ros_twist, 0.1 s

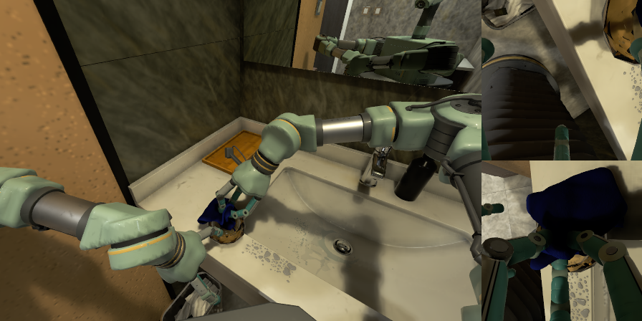R 475 -49 83, 0 52 -85, 13 -85 -51, 9, tips 0 -17 147, 9 6 148, -9 2 146. L 374 31 27, 28 -25 -93, 70 -61 38, 141, tips 0 79 147, 68 -39 147, -68 -39 146. Base. Head -10 36. Camera 112 -16 504, 79 -14 -59, -17 -98 0

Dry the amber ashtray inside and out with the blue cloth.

right_twist: {linear: {x: 0.012, y: -0.004, z: -0.026}, angular: {x: 0.00, y: 0.00, z: 0.00}}
right_gripper: {position: 0.000}
right_thumb: {thumb_x: 0.000, thumb_y: 0.000, thumb_z: 0.000}
right_index: {index_x: 0.000, index_y: 0.000, index_z: 0.000}
right_middle: {middle_x: 0.000, middle_y: 0.000, middle_z: 0.000}
left_twist: {linear: {x: 0.000, y: 0.000, z: 0.000}, angular: {x: 0.00, y: 0.00, z: 0.00}}
left_gripper: {position: 0.126}
left_thumb: {thumb_x: 0.000, thumb_y: -0.011, thumb_z: -0.001}
left_index: {index_x: 0.000, index_y: 0.000, index_z: 0.000}
left_middle: {middle_x: 0.000, middle_y: 0.000, middle_z: 0.000}
cmd_vel: {linear: {x: 0.000, y: 0.000}, angular: {z: 0.00}}
head: {pan: 0.00, tilt: 0.00}
